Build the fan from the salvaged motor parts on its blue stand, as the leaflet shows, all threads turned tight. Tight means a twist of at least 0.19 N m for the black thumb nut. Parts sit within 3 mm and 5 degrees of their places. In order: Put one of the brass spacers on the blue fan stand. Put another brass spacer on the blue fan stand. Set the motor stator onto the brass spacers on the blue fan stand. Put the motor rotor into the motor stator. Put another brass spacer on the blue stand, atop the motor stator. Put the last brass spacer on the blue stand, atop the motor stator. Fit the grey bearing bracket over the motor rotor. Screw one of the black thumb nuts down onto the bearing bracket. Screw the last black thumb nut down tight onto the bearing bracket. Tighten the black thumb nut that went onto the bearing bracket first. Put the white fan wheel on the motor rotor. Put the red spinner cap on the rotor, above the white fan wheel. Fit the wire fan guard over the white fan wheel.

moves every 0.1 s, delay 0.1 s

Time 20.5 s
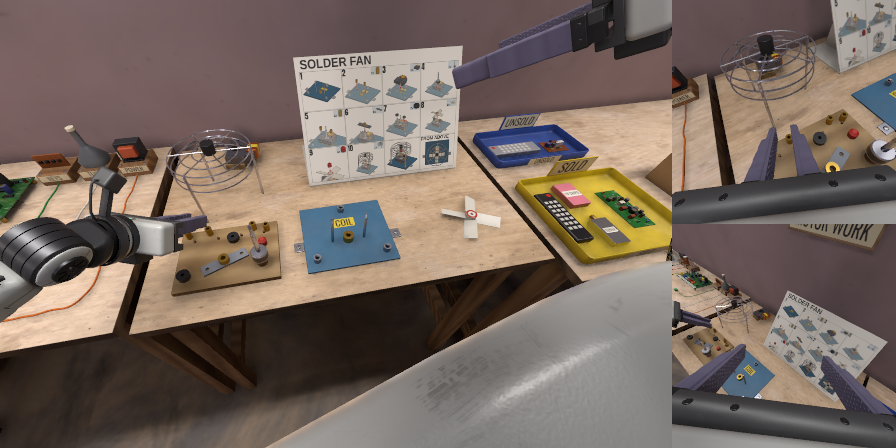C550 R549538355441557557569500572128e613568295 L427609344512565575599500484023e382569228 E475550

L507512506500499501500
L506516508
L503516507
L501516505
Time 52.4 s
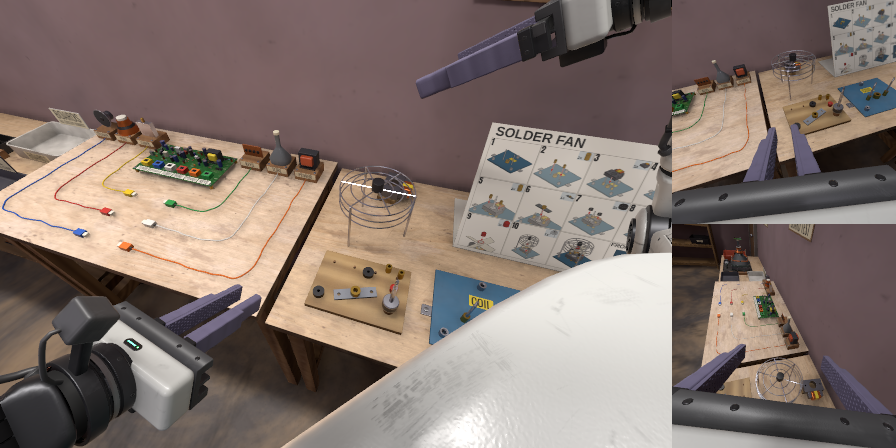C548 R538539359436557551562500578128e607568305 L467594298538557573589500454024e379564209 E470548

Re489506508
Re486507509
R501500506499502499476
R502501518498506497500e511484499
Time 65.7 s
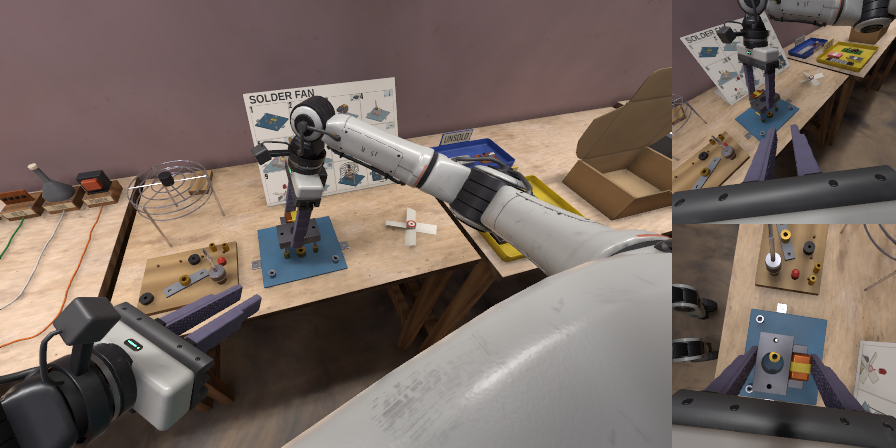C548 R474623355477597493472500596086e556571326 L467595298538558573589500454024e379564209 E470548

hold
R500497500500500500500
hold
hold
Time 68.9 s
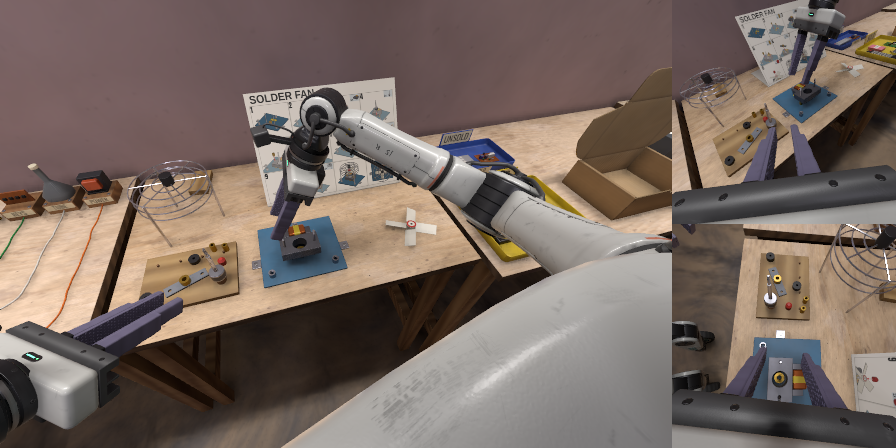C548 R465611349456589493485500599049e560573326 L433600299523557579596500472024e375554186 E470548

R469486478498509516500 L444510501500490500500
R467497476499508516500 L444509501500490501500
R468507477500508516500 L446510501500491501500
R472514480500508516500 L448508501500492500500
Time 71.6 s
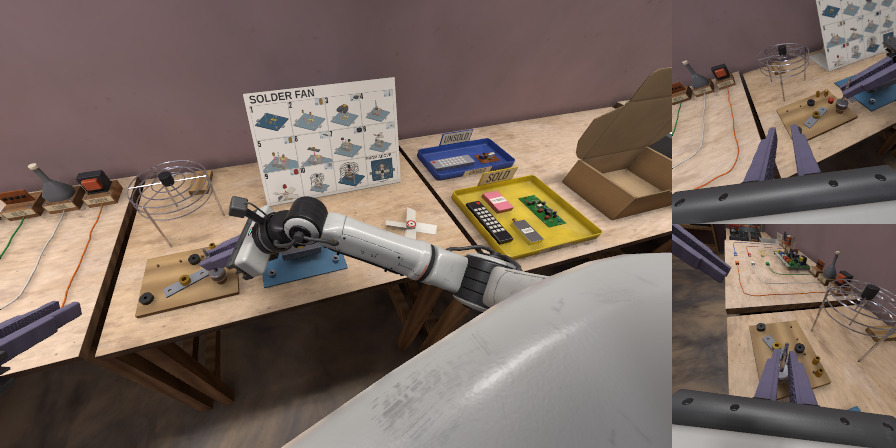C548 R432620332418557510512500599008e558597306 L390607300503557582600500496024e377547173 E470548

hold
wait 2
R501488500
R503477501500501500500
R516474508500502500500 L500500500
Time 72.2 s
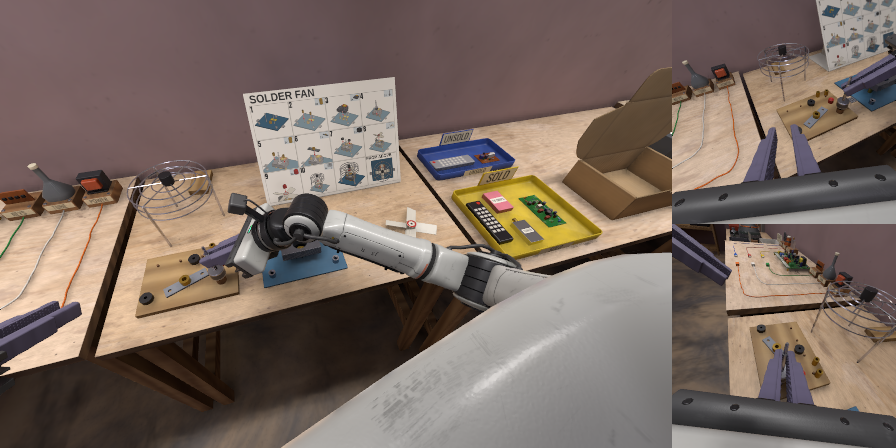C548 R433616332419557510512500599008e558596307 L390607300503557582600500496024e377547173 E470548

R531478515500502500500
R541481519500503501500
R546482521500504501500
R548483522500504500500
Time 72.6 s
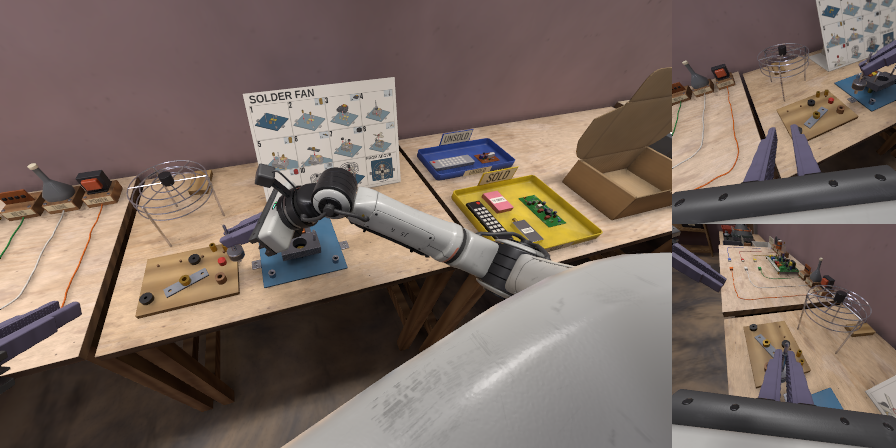C548 R447608338419557513516500599008e568593309 L390607300503557582600500496024e377547173 E470548

R549484523500504500500
R548489523500504500500
R545495521500504500500
R533509516
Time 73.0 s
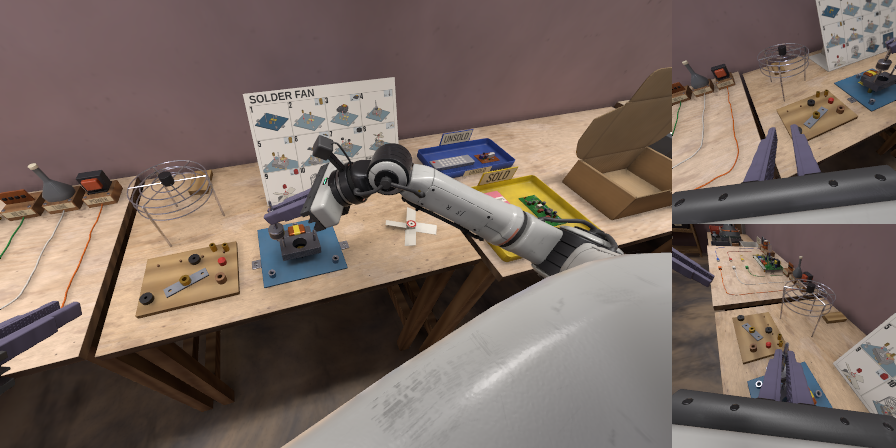C548 R470602349420557518523501597008e591583308 L390607300503557582600500496024e377547173 E470548

R520522510501501500500
R509528505
R503525501
R500515499
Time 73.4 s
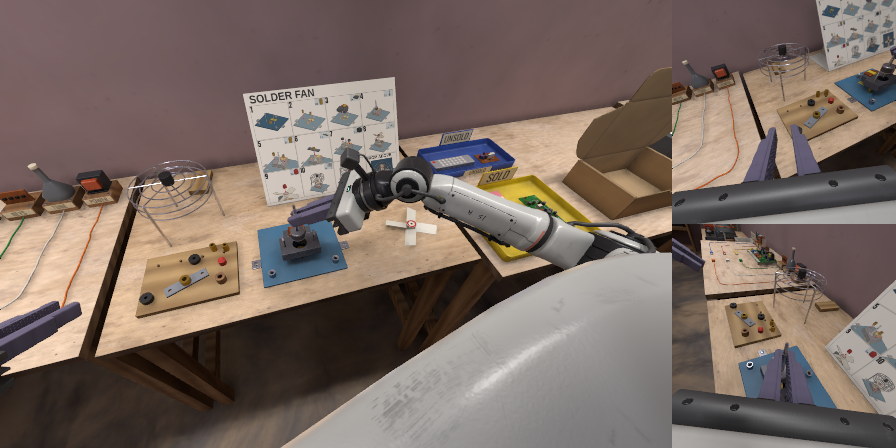C548 R476612352420557519524500597008e596582304 L390607300503557582600500496024e377547173 E470548

R500505500
hold
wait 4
R499499500
hold
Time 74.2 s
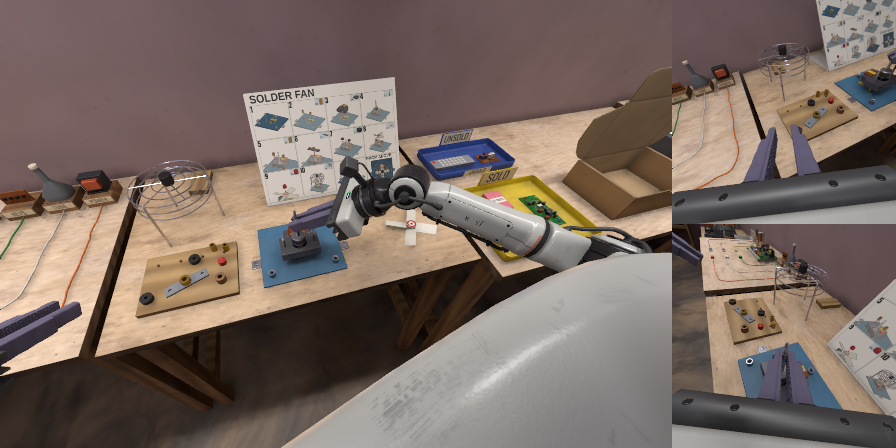C548 R475614352420557520524500597008e595584304 L390607300503557582600500496024e377547173 E470548

R500499500
hold
hold
R501503500500501500500
R502507500
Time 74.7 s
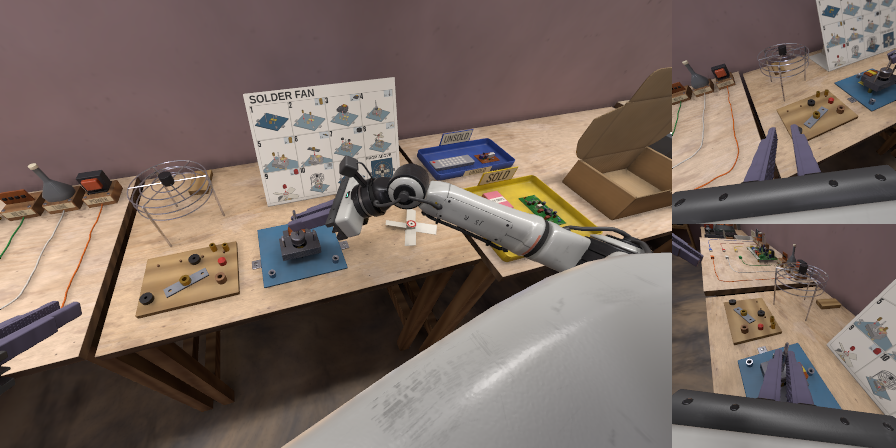C548 R475614352420557520524500597008e595584304 L390607300503557582600500496024e377547173 E470548

R502508499
R501506500
R500506500500500499500
R500506500
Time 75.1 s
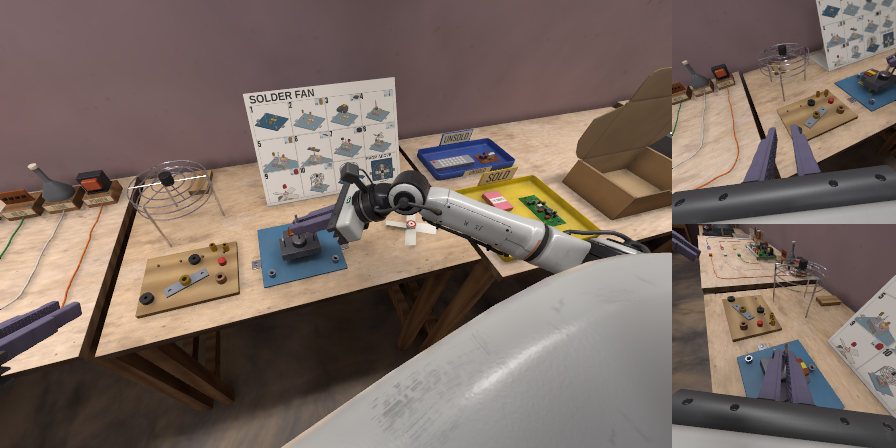C548 R476617352420557520525500597008e596584303 L390607300503557582600500496024e377547173 E470548

R500504500
hold
hold
hold
R500503500
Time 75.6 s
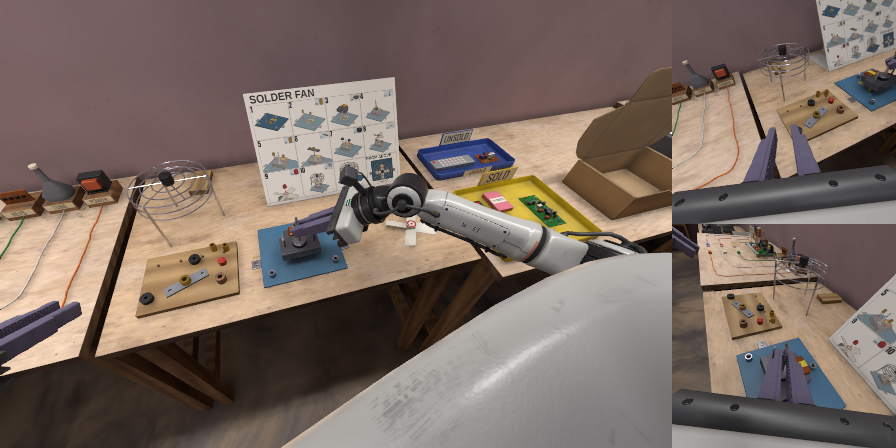C548 R476619352421558520525500597008e595585302 L390607300503557582600500496024e377547173 E470548

R500506500
R500508499
R500507499
R500504500
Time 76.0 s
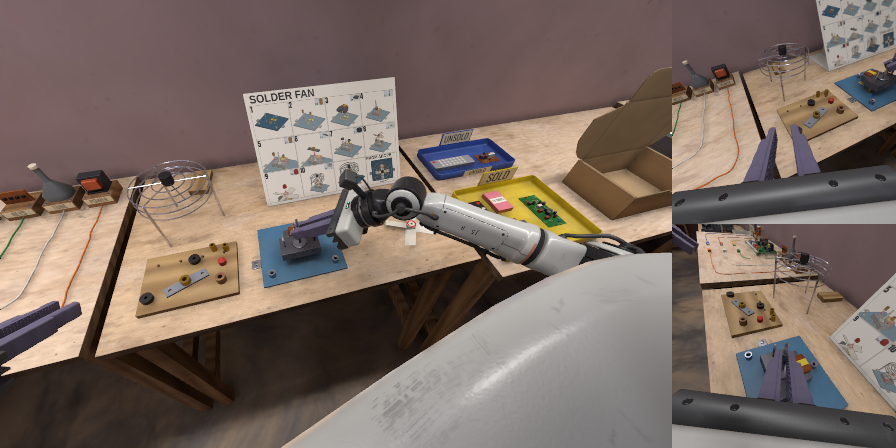C548 R476621352421558520525500597008e595586302 L390607300503557582600500496024e377547173 E470548

hold
R501501500
hold
R501501500500500500511
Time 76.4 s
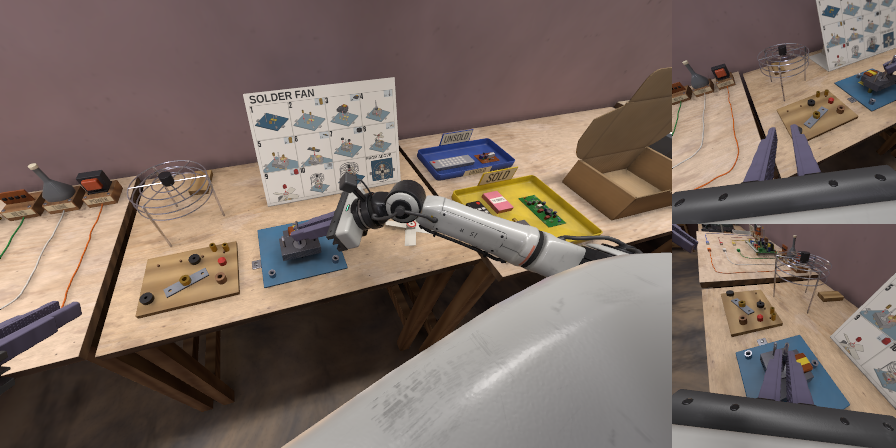C548 R476622352421557520525500597008e595586302 L390607300503557582600500496024e377547173 E470548

hold
hold
R500501500
hold
hold
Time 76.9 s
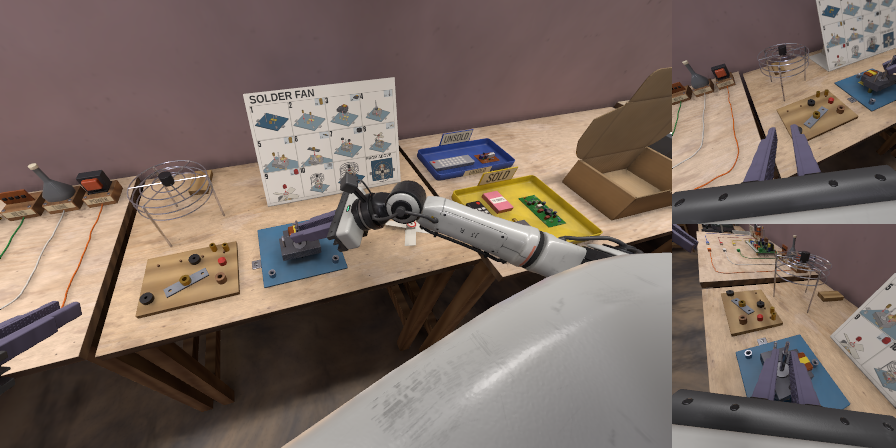C548 R476622352421557520525500597019e595586301 L390607300503557582600500496024e377547173 E470548

hold
hold
R505492499
R508483498
R500478498500497500500
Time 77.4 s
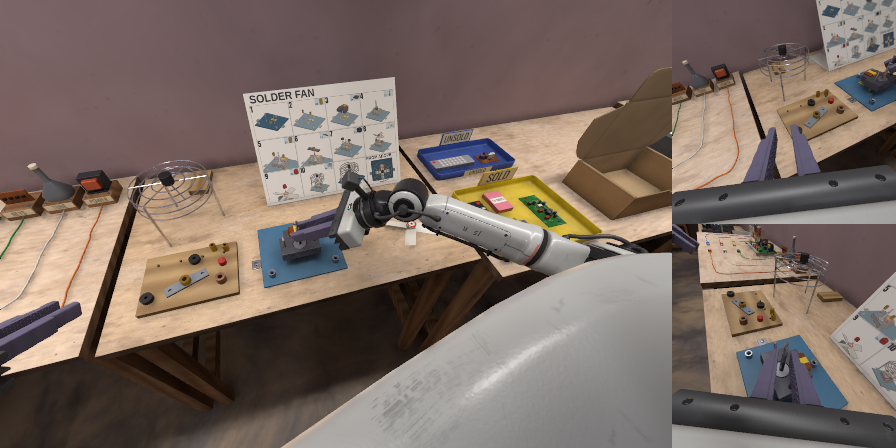C548 R477620352421557521525500597019e596585301 L390607300503557582600500496024e377547173 E470548

R486476499500495500504
R471475501500492500500
R461477502500490501500
R454481503500490501500
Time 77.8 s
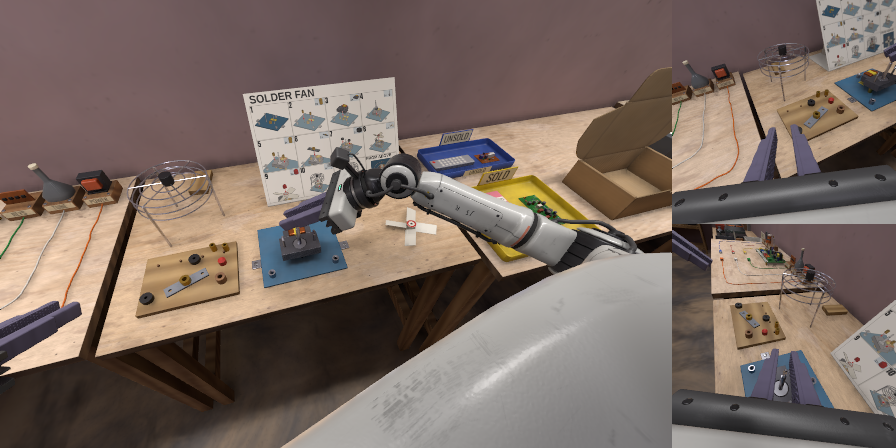C548 R467608352419557512514500599020e587584309 L390607300503557582600500496024e377547173 E470548

R452488502500490500500
R452499502500490500500
R454509503500491501500
R457519503500490501500
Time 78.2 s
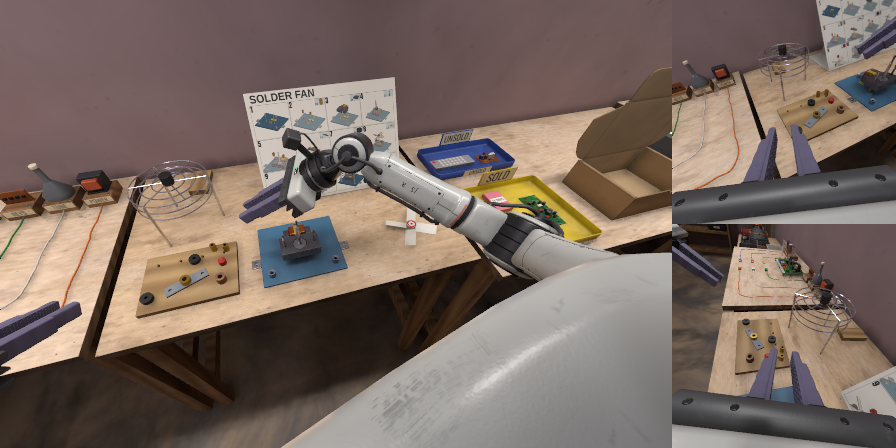C548 R446607353417556499498500600023e565585317 L390607300503557582600500496024e377547173 E470548

R461527502500490501500
R465532502500490501500
R469534502500490501500
R477528501501493500500
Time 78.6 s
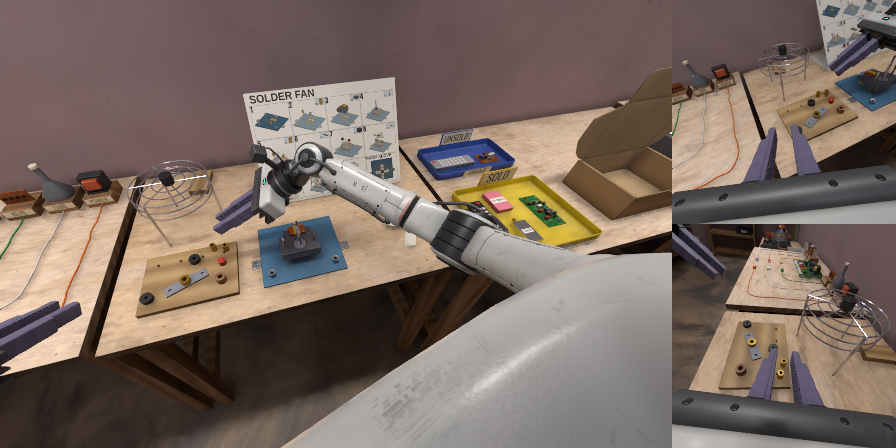C548 R431618353418555486484501599023e550585318 L390607300503557582600500496024e377547173 E470548

R485520501501496500500
R494510502
R499504501
hold
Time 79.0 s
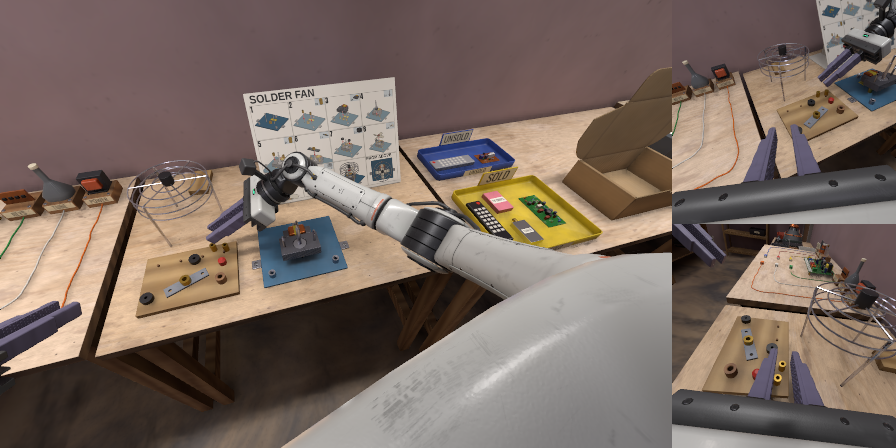C548 R426625353419555481478500597023e538583317 L390607300503557582600500496024e377547173 E470548

hold
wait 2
R501501501
hold
hold
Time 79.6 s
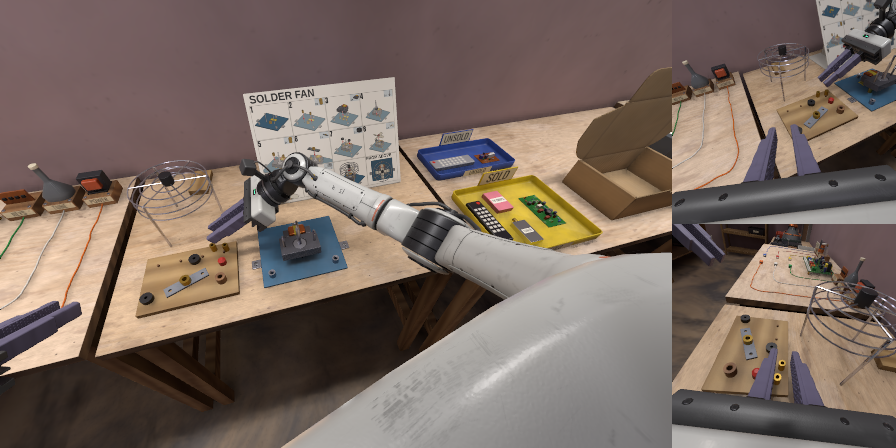C548 R426625354419555482478500598023e538584317 L390607300503557582600500496024e377547173 E470548

hold
R495507499
R491513498
R490515498
R492515499
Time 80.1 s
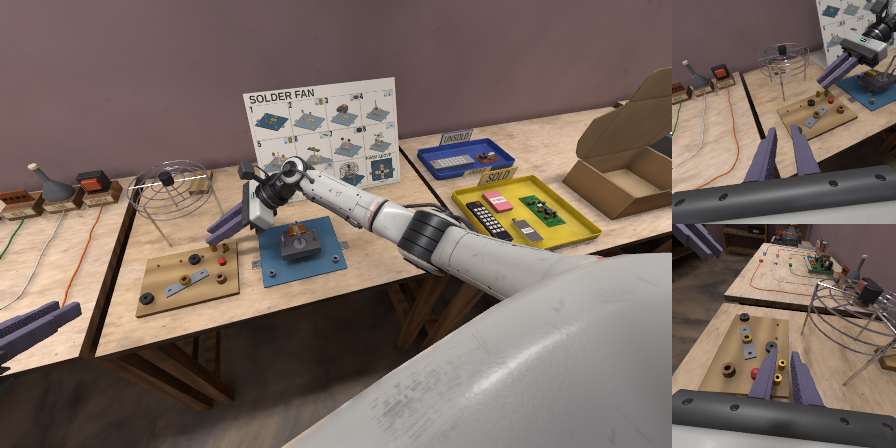C548 R424628353419555482478500598023e535584316 L390607300503557582600500496024e377547173 E470548

R495515499
R497513499
R499508500
hold
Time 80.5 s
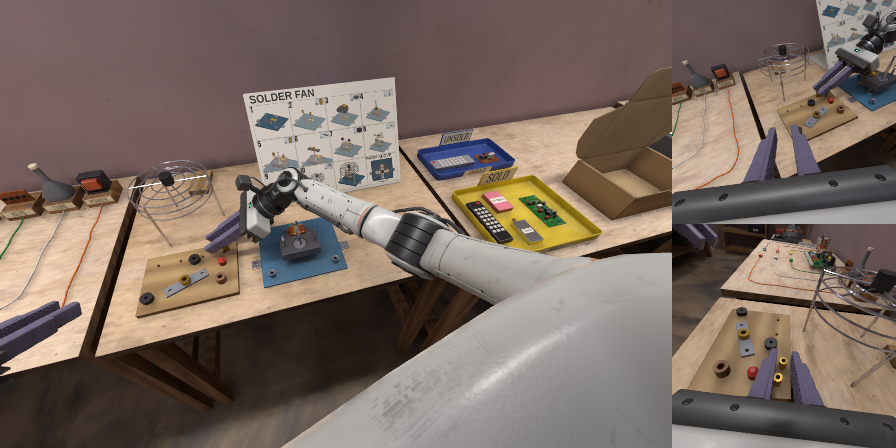C548 R422635353419555482478500598023e530584314 L390607300503557582600500496024e377547173 E470548

hold
R500500500500499499486
hold
R500500500500500500500
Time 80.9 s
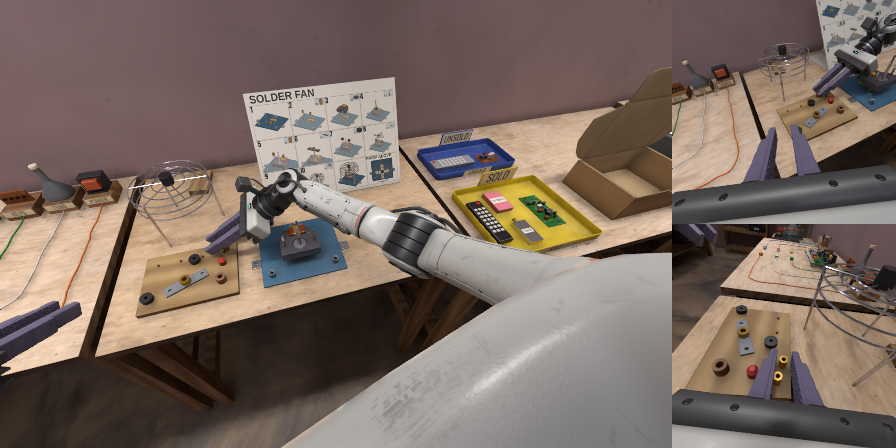C548 R422635353419556481477500597023e530583314 L390607300503557582600500496024e377547173 E470548

hold
hold
hold
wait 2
R501489500
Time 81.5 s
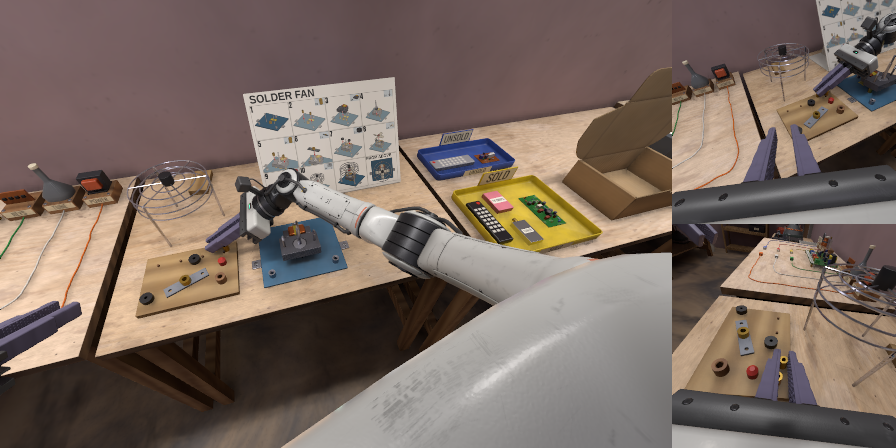C548 R422635353419556482478500597012e530583314 L390607300503557582600500496024e377547173 E470548

R503477500
R511467499e521502506
R521462497
R529460497
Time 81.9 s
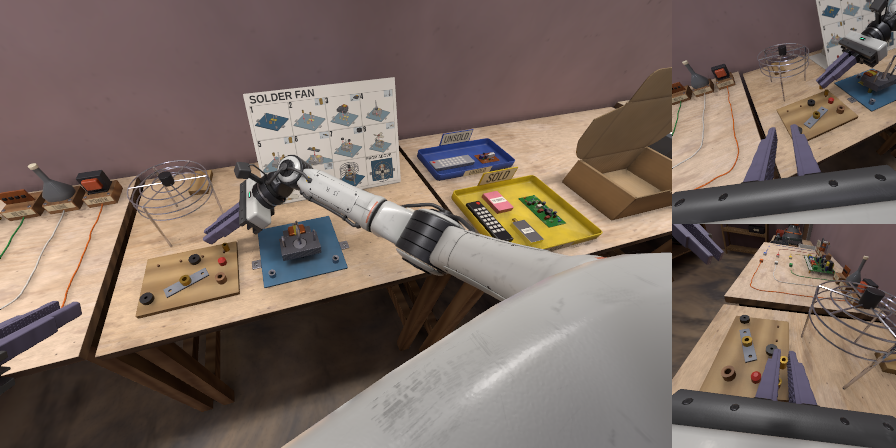C548 R427622352419556482478500598012e540584317 L390607300503557582600500496024e377547173 E470548

R535462496499498500500
R541470495
R548481494
R552491494
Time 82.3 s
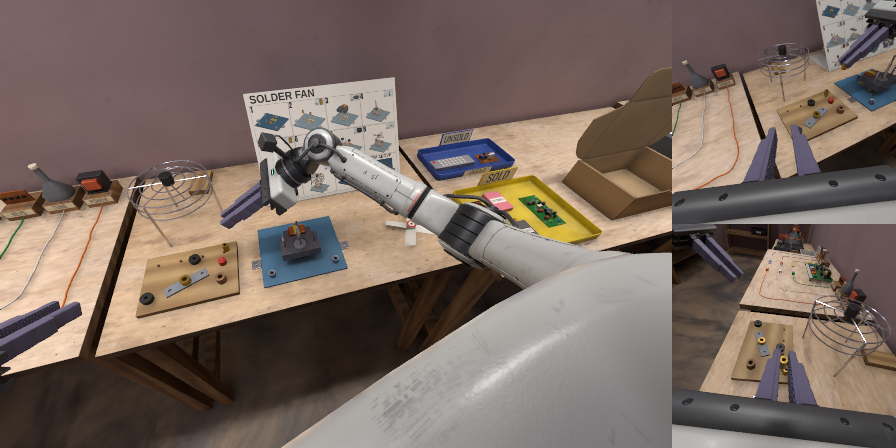C548 R442610351419556481477500597012e553583319 L390608300503557582600500496024e377547173 E470548

R552498495
R547501495500498501500
R538502496
R523507498
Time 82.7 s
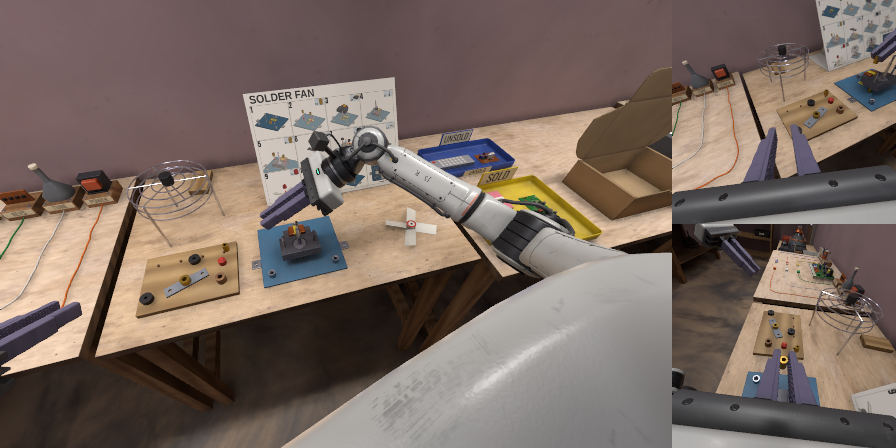C548 R465609349419555480476500597012e577584315 L390607300503557582600500496024e377547173 E470548

R509511499
R502508500
R500503500
hold
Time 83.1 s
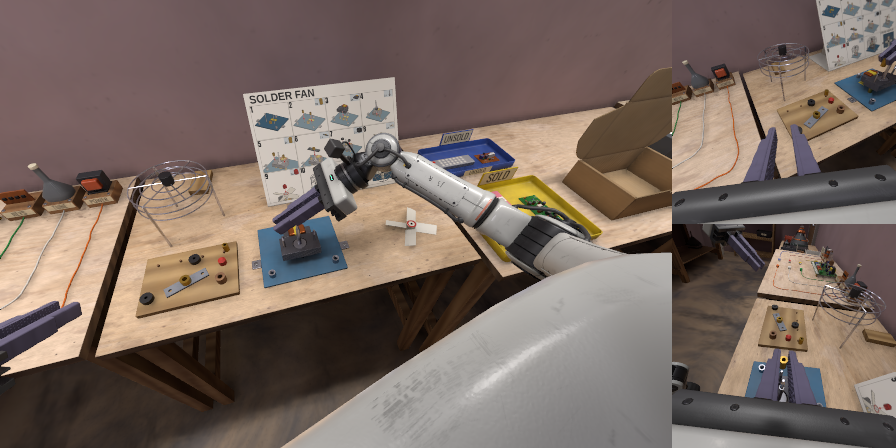C548 R467612348419555480476500597012e579584313 L390608300503557582600500496024e377547173 E470548

hold
hold
hold
R499500500
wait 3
R500505501500500499500
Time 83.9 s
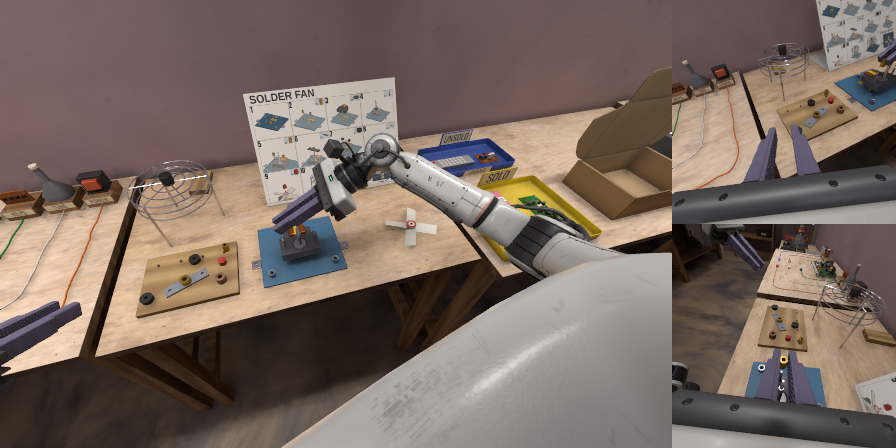C548 R467612348419555480476500597012e578584314 L390607300503557582600500496024e377547173 E470548

R501510501
R501511500
R500510500
R500509500
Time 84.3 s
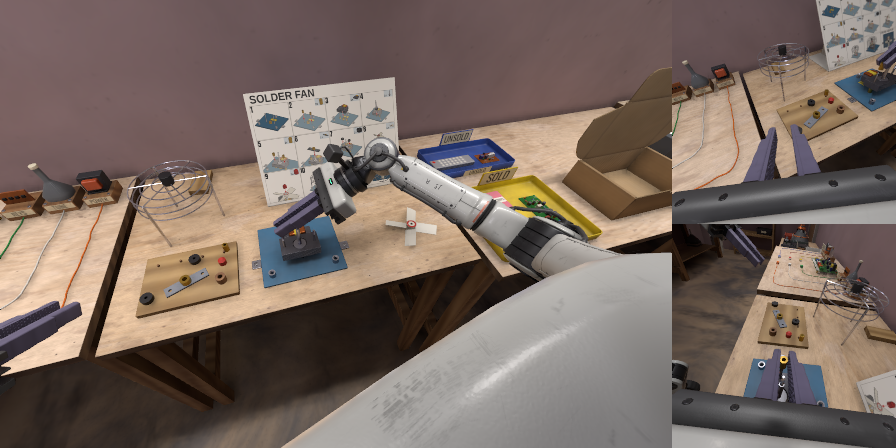C548 R467616349420556480476500597012e578585313 L390607300503557582600500496024e377547173 E470548

R500509500
R500509500
R500509500
R500506500
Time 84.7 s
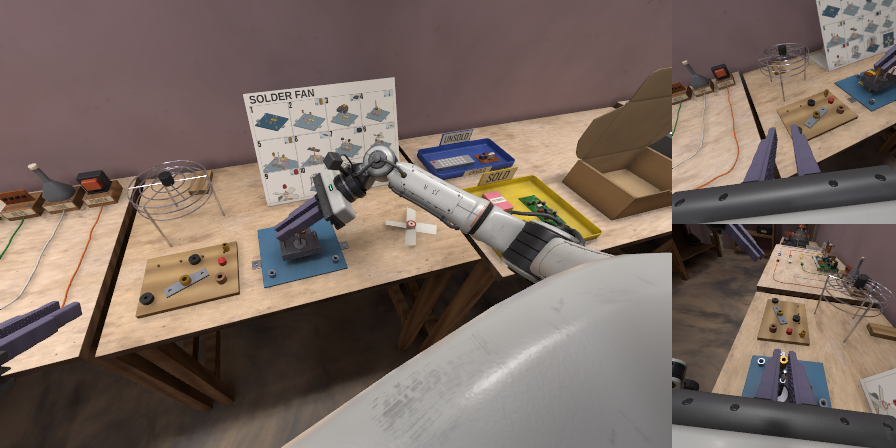C548 R467619349420556480476500597012e577586312 L390607300503557582600500496024e377547173 E470548

Re499504497
hold
hold
R500506500
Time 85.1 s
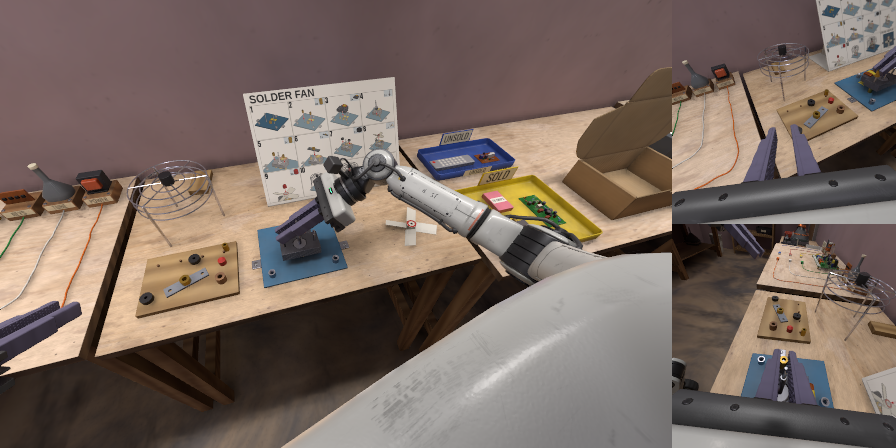C548 R467621349420556480476500597012e577587312 L390607300503557582600500496024e377547173 E470548

R500512500
R500513500
R501510500500501500500
R500506500
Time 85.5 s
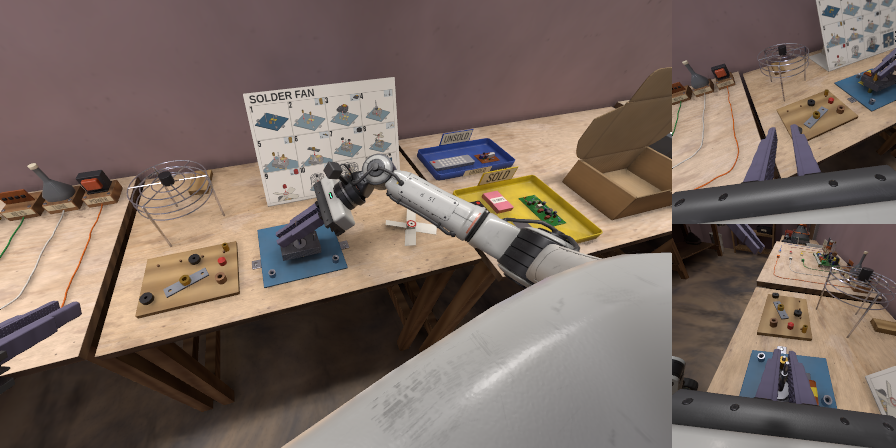C548 R467625349420556480476500597012e576589310 L390607300503557582600500496024e377547173 E470548

hold
hold
R500501500500500500512
hold
hold
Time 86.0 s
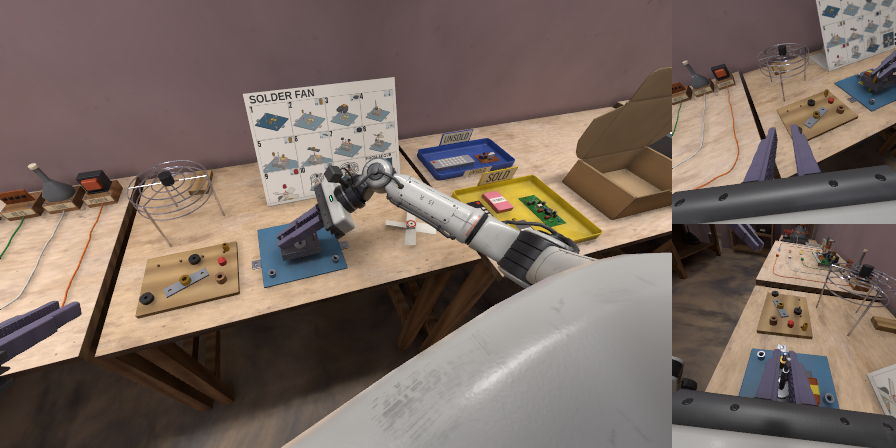C548 R467626349419556480476500597016e576589310 L390607300503557582600500496024e377547173 E470548

hold
hold
hold
R506491502
R509481503
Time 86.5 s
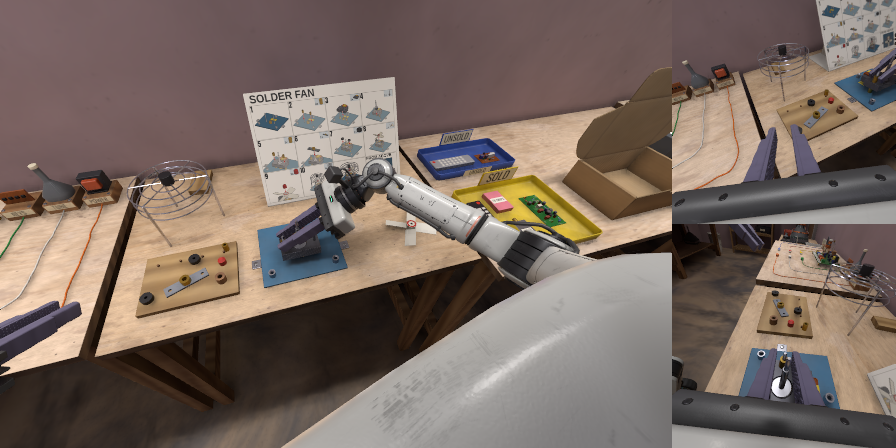C548 R468625349419556480476500597024e577588310 L390607300503557582600500496024e377547173 E470548

R499474504500501499500
R483471503500503498500
R468472504501505497500
R458477504501506496500
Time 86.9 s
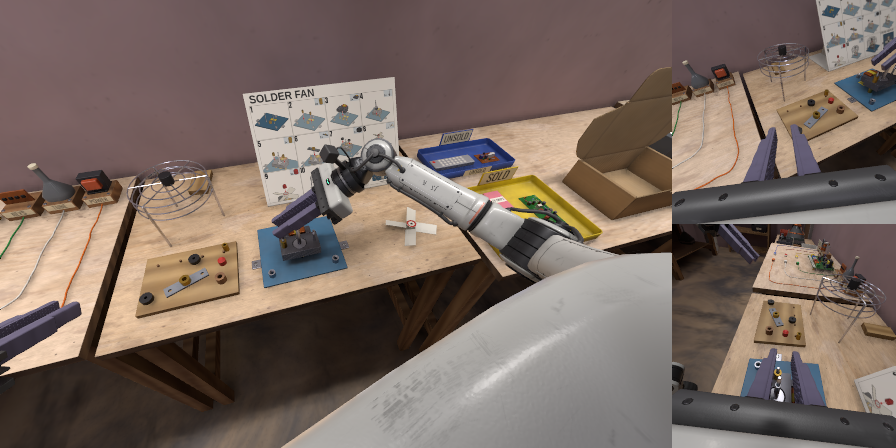C548 R464614350420558483480500598024e577585313 L390607300503557582600500496024e377547173 E470548

R452492504500505496500
R451508505500505497500
R456524505501506497500
R463533504501507496500
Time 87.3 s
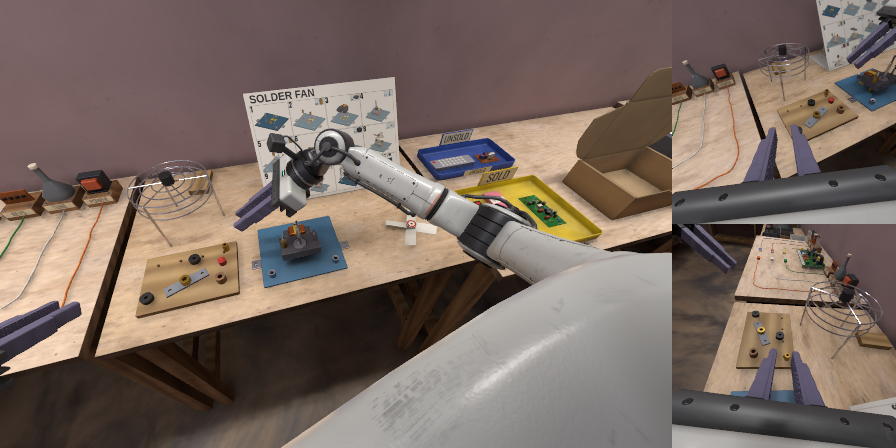C548 R441615352423563491488500599024e556584319 L390607300503557582600500496024e377547173 E470548

R473531503501506497500
R482524503501504498500
R492514502
R498505501
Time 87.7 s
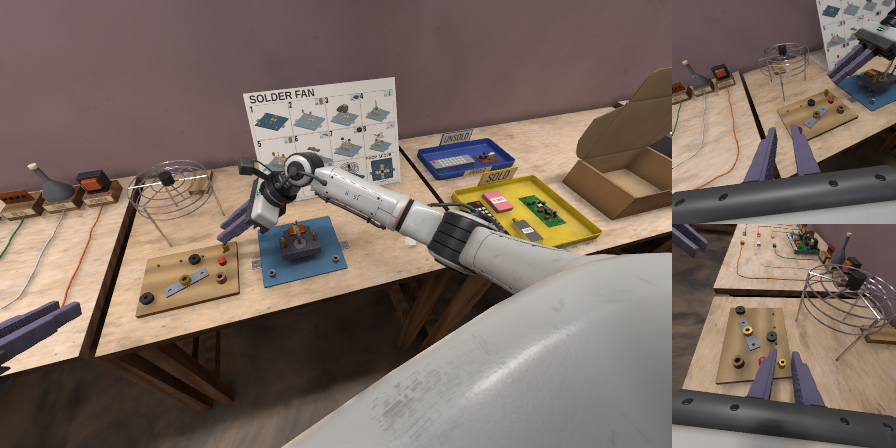C548 R433625353425565495494500600024e548585317 L390607300503557582600500496024e377547173 E470548

hold
hold
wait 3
R501501500
hold
